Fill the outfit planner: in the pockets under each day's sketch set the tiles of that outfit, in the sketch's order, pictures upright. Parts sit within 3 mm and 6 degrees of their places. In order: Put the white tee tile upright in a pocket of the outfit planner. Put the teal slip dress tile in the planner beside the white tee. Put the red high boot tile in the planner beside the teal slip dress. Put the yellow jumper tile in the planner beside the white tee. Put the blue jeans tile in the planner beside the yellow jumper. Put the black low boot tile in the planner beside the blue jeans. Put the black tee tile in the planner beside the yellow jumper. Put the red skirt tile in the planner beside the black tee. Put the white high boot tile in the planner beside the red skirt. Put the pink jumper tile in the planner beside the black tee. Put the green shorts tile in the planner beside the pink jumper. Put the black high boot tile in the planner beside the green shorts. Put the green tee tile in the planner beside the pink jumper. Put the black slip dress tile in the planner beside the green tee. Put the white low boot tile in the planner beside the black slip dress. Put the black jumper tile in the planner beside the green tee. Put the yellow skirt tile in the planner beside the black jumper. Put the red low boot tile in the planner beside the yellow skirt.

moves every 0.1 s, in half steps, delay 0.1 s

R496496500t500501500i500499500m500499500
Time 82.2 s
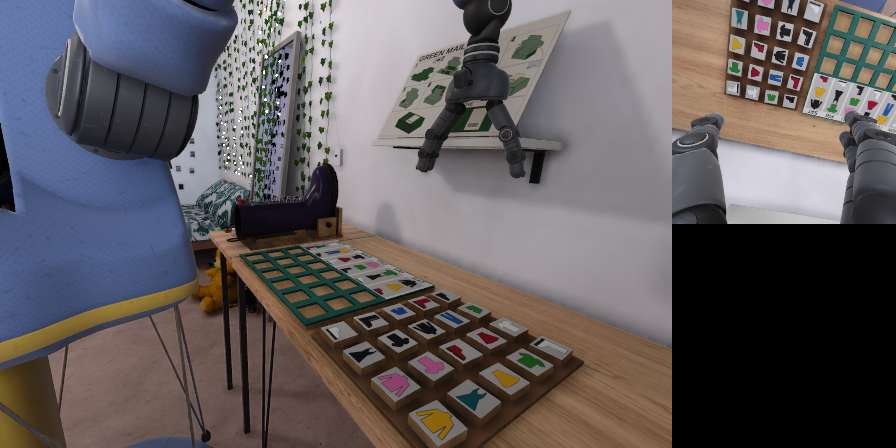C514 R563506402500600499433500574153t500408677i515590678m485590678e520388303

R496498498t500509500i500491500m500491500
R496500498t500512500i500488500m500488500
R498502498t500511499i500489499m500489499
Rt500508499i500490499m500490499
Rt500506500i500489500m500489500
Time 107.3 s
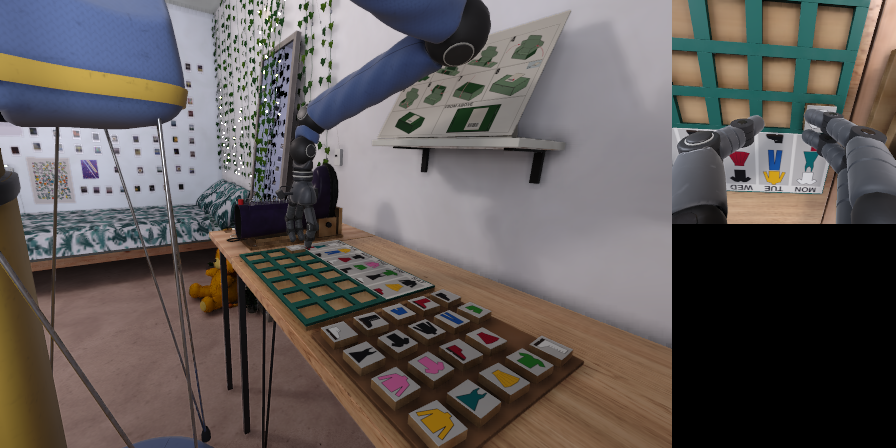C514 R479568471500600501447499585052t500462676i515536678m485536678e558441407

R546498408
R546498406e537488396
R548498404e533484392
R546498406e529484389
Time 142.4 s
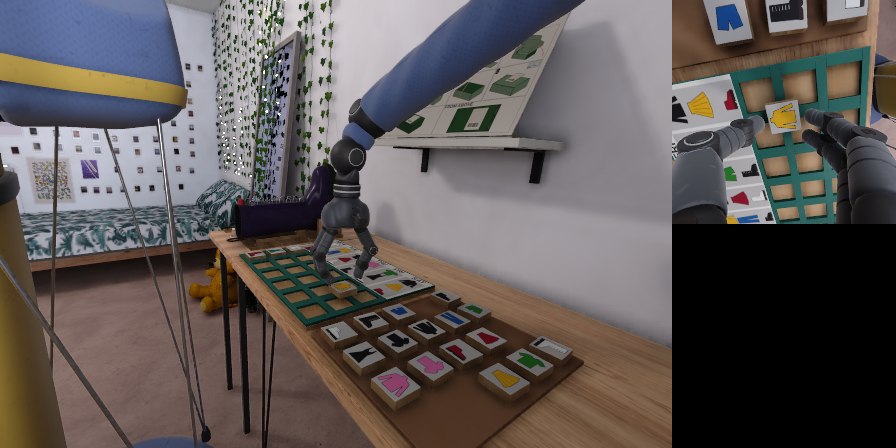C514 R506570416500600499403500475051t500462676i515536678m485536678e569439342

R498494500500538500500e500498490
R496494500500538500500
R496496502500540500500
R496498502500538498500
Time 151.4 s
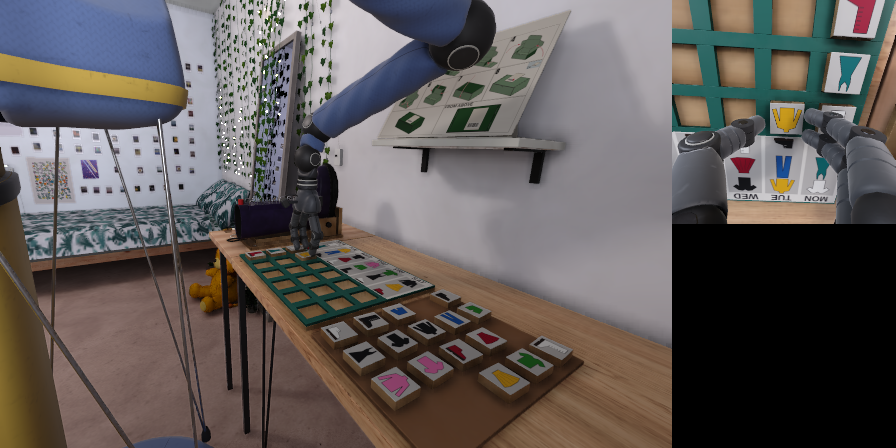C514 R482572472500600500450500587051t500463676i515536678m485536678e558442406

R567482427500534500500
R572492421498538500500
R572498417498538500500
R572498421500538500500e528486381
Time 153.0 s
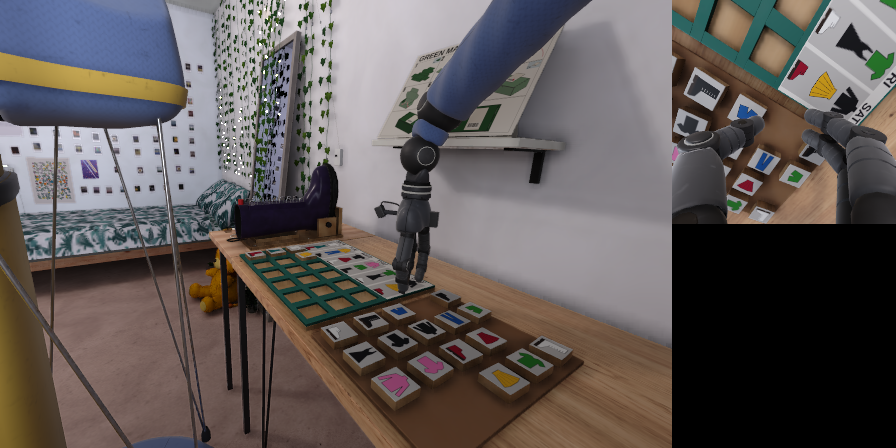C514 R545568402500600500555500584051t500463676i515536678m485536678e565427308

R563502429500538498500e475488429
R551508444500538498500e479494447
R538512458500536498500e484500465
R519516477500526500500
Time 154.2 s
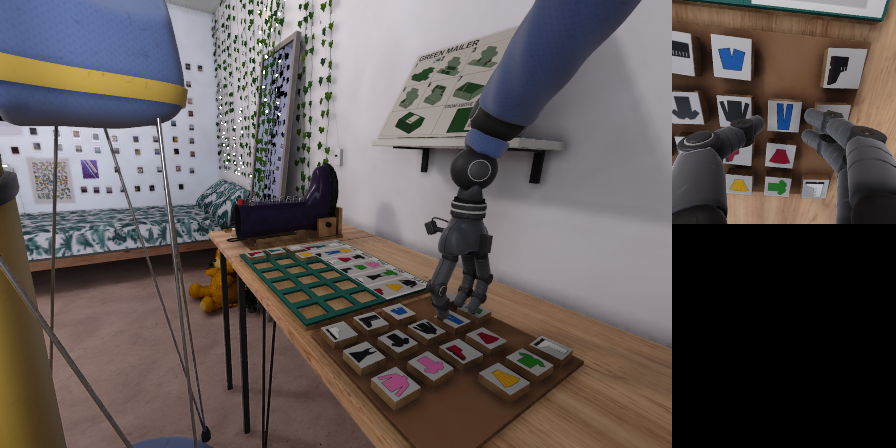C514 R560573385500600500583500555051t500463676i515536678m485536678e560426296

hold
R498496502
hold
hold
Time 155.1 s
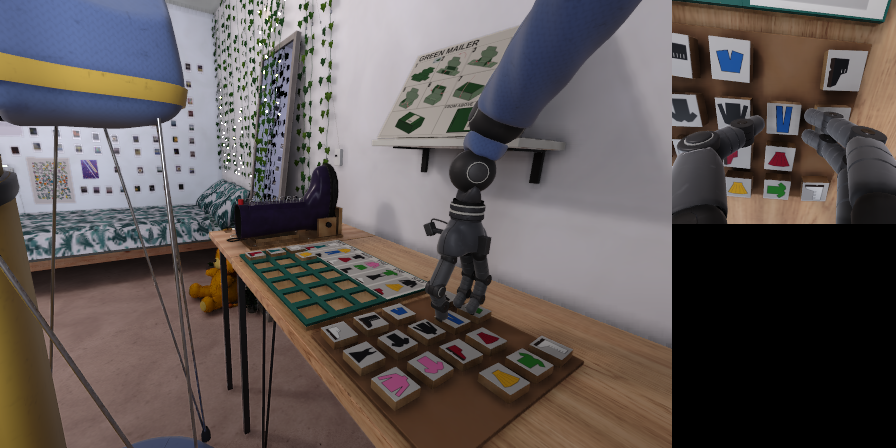C514 R560575386500600500583500555051t500463676i515536678m485536678e560428298

R498518498
R498510500
R498502500
R498500500m500501500
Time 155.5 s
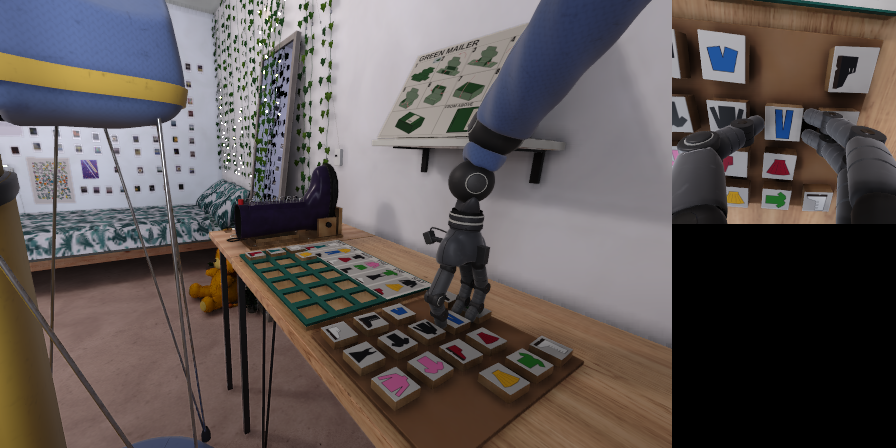C514 R560579386500600500583500555051t500462676i515535678m485536678e560429298

Ri500502500
Ri500503501
hold
Ri500503501
Rt500503500i500497500m500496500
Rt500504500i500496500
Ri500495500m500495500
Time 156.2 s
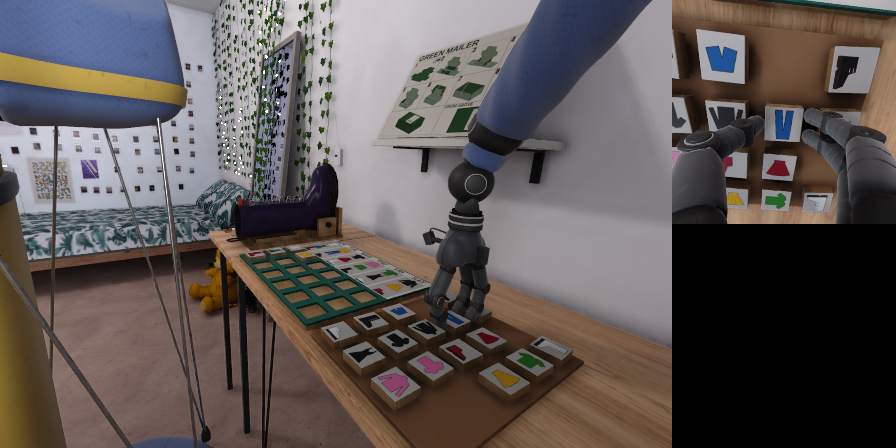C514 R560579386500600500583500555049t500464676i515535678m485535678e560429298

Ri500498500m500498500
Rt500511497i500492498m500492498
Rt500519494i500486496m500486496
R496496500t500521494i500484496m500484496
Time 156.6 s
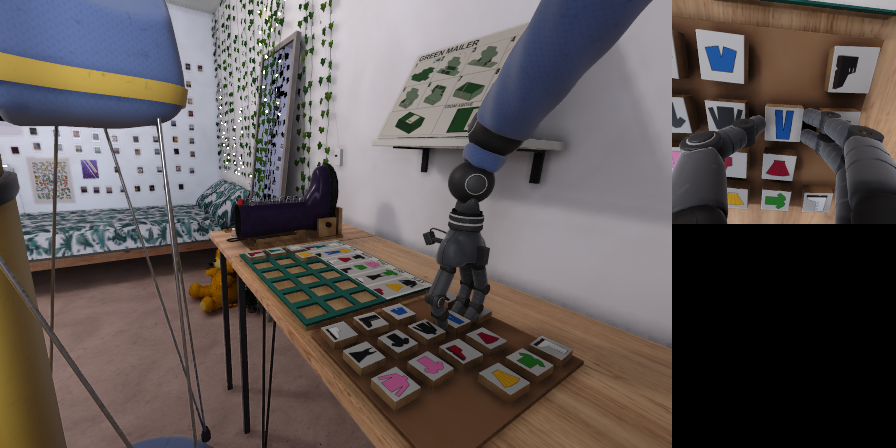C514 R560579386500600500583500555045t500465676i515533678m485533678e560429298

R498484500t500521494i500483496m500483496
R496470502
R483456513500496500500
R465448528500488500500e506484510
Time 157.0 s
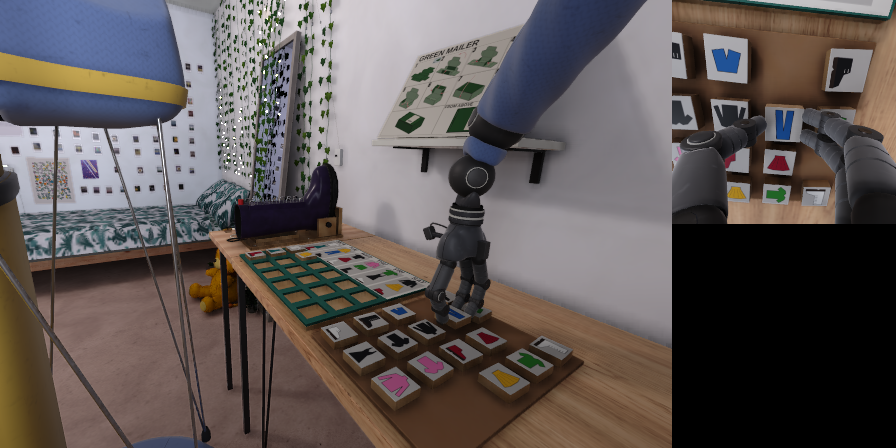C514 R559574387500600500583500556044t500466676i515533678m485533678e560427297

R442458547498476500500e518490535
R425474562498468500500e523504559
R417490568498466500500e523518571
R417494570500466500500e522520579
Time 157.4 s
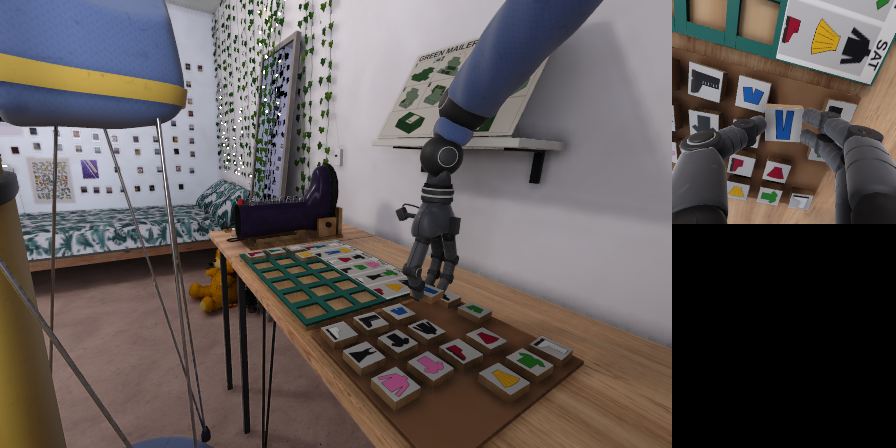C514 R544568399500600499569500573044t500466676i515533678m485533678e565427309

R415498568500466500500e522518583
R415496568500466500500
R413496568500466500500
R413498568500466502500e513522596
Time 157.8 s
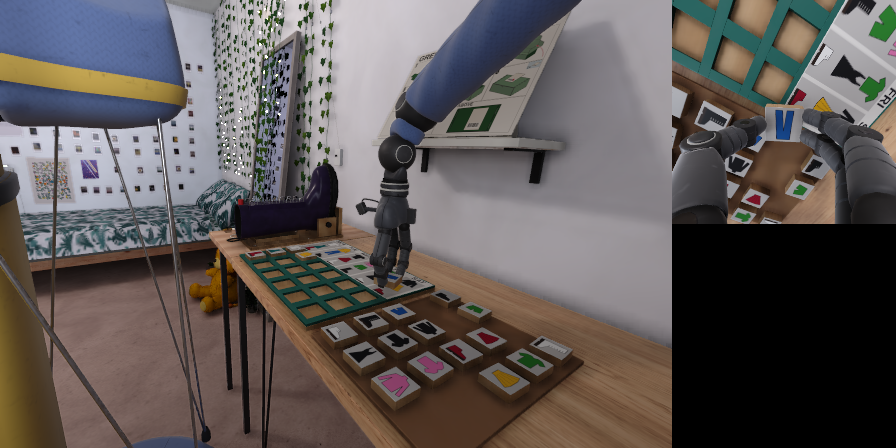C514 R526568414501600500548500588044t500466676i515533678m485533678e569432329

R415498568500466502500e509518604
R417498568500466500500
R415498568500466500500
R415498568500464500500
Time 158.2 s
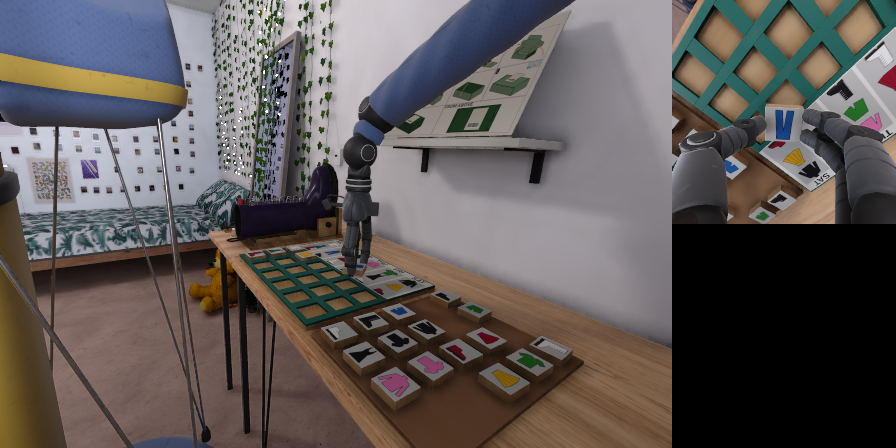C514 R509568429500600500523500597044t500466676i515533678m485533678e570437354

R413496568500464500500e487520617
R415496566500466500500e482514619
R415498568500466500500e477516615
R415498568500466500500e471520611
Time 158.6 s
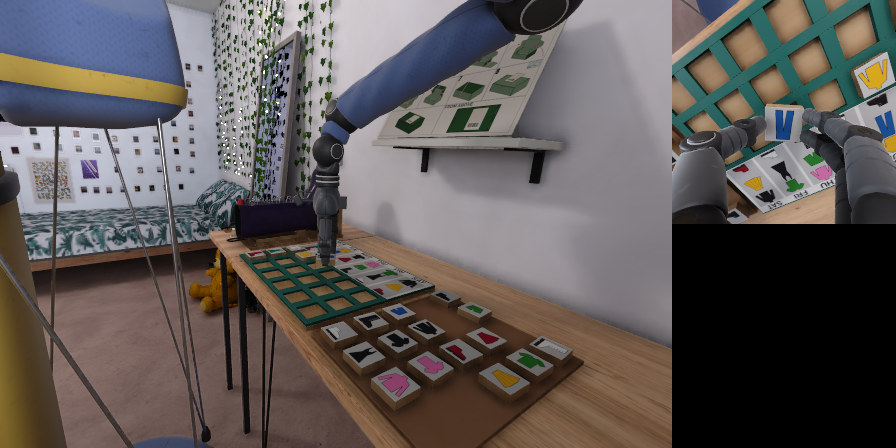C514 R491568445500600500497500600044t500466676i515533678m485533678e566441381

R415498566500466500500e465518610
R417498566500466500500e461516606
R421500564500466500500e459516598
R429504557500466500500e460514586
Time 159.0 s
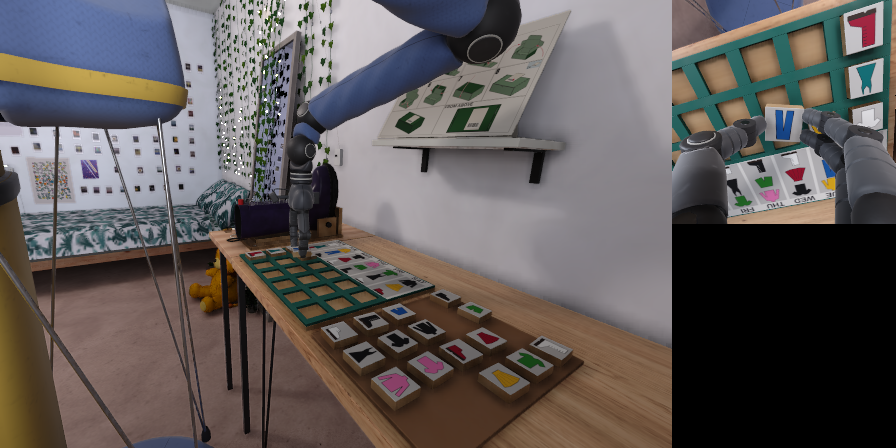C514 R473568459500600499471501596044t500466676i515533678m485533678e558445406

R444514545500466500500e465516564
R459522530500468500500e474516541
R479522515502474500500
R492518504502482500500
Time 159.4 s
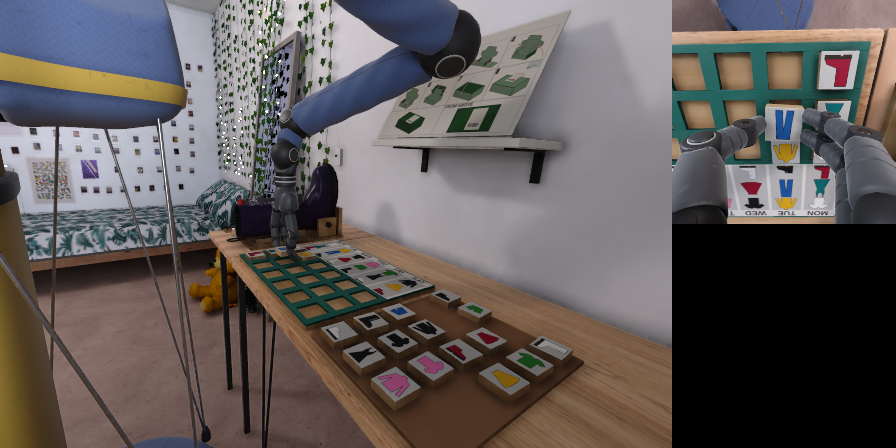C514 R464573466501600499449501586044t500466676i515533678m485533678e551448418

hold
R498502500
hold
R498498500500500500500
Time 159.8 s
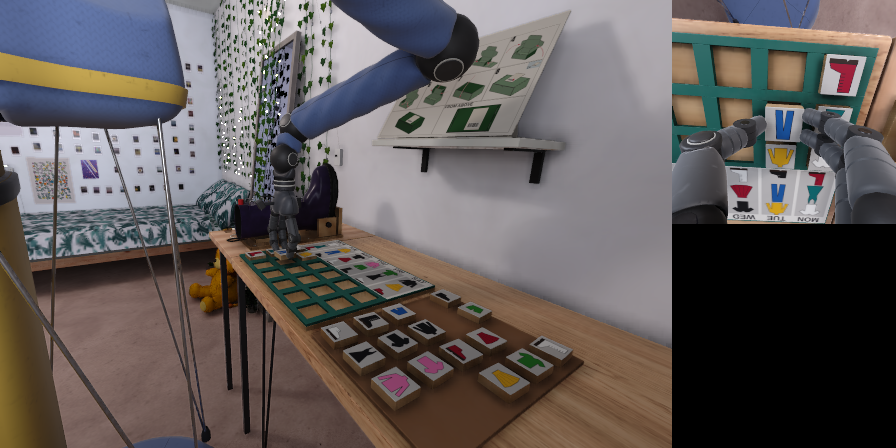C514 R464574466500600500446500584044t500466676i515533678m485533678e551449417

hold
R498502500
R498506500500502500500
R498508498
R498506498
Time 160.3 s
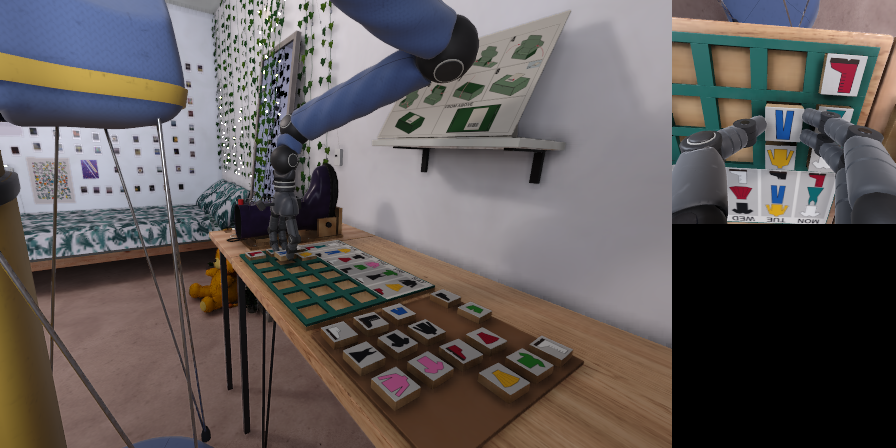C514 R465575466500600500447500585044t500466676i515533678m485533678e551450417

R498506500
R498508500
R498506500
R498504500
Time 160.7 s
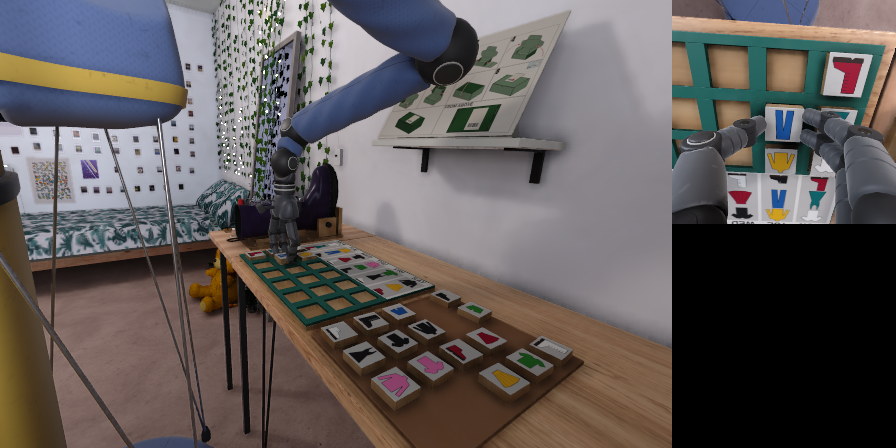C514 R464577466500600500447500585044t500466676i515533678m485533678e551452416

hold
hold
Rt500516496i500487497m500488497
Rt500505499i500496499m500496499
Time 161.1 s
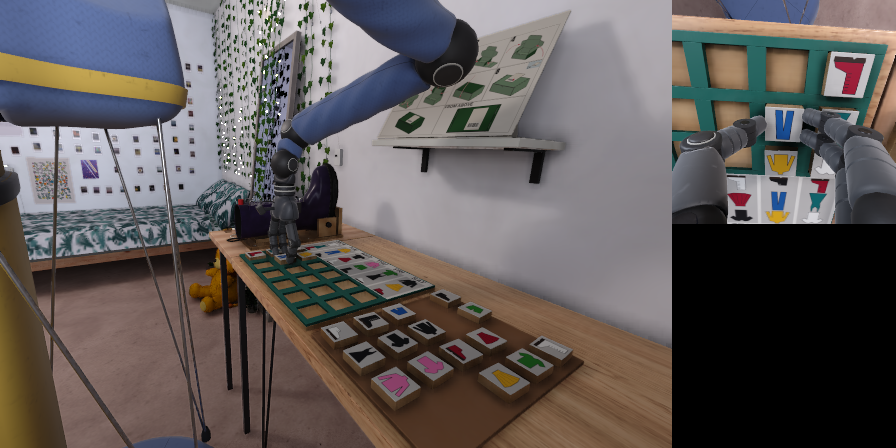C514 R465578466500600500447500585044t500466676i515533678m485533678e551452416

Rt500499500i500501500m500501500
Rt500498500i500502500m500502500
Ri500502500m500502500
hold
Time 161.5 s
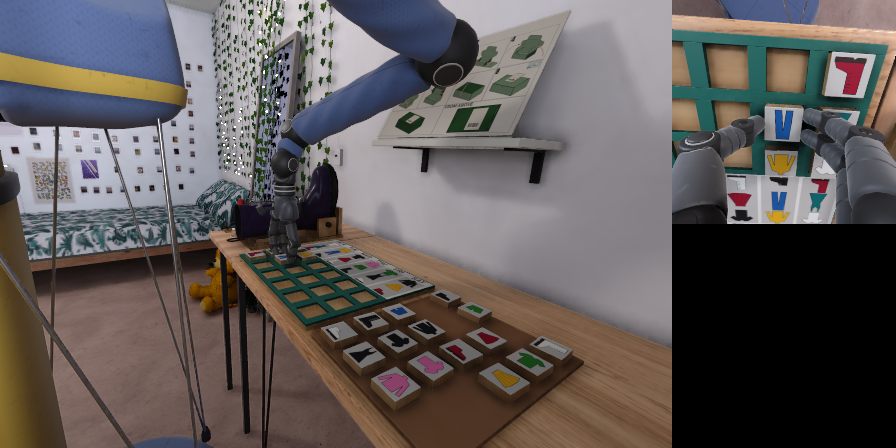C514 R465578466500600500447500585049t500463676i515534678m485534678e551452416

R498498500
R498486500i500502500m500501500
R502474498
R518460489m500501500
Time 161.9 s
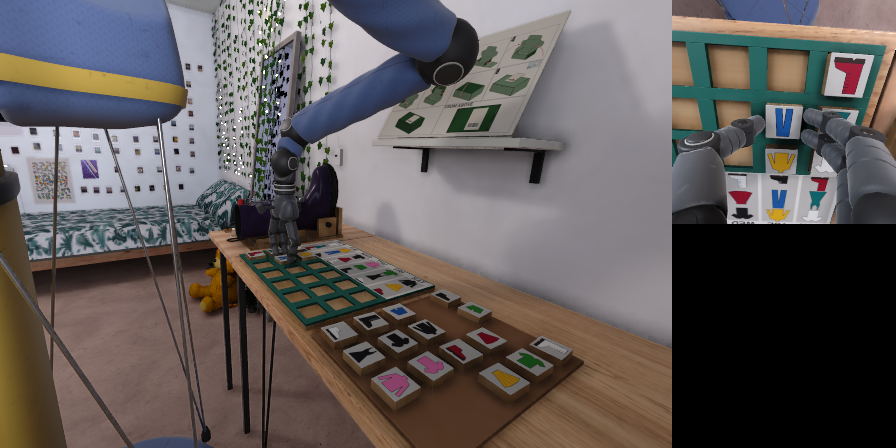C514 R465575466500600500447500585050t500463676i515536678m485535678e551450416

R535454478m500501500
R560464465t500499500e541458438
R582480454500498498500e548460416
R590490450502498498500e545470400
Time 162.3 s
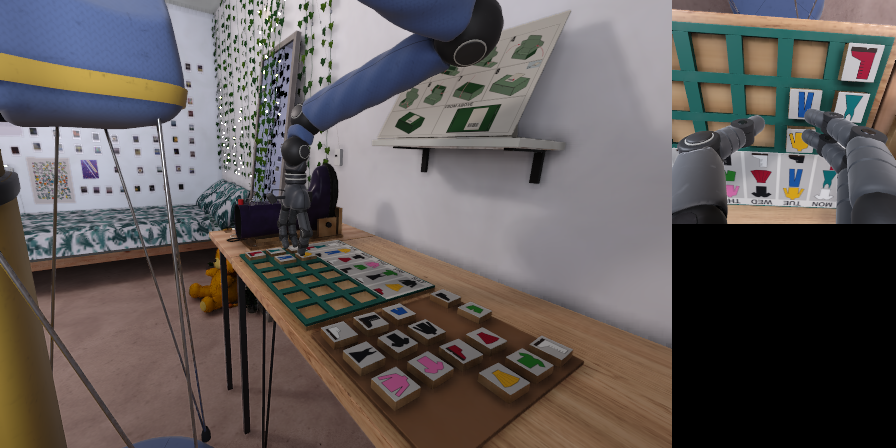C514 R478568459501600500447500585051t500462676i515536678m485536678e560442403

R592496450502498498500e541476392
R590498450e537476390
R590498448500498496500e531476394
R590498450e527478393
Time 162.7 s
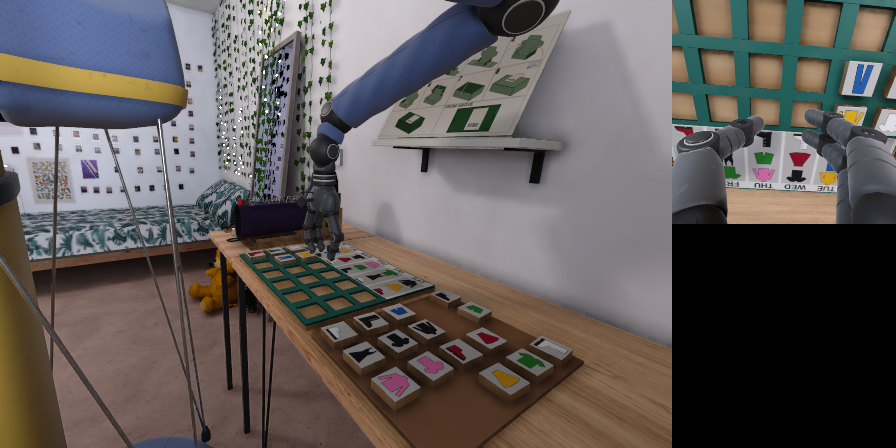C514 R498568447502600501445500584052t500462676i515536678m485536678e568436380

R590498450502500496500e523476389
R592498450e517478389
R592496450502498498500e509476395
R590498448502498498500e505476398
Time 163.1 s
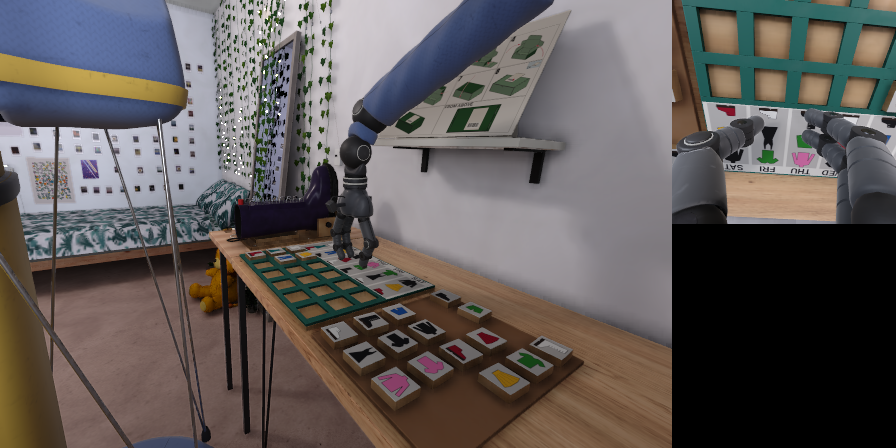C514 R519568436504600502445500583052t500462676i515536678m485536678e571431357

R590496448502498496500
R590496450
R592496450
R590498450502500496500e492480416
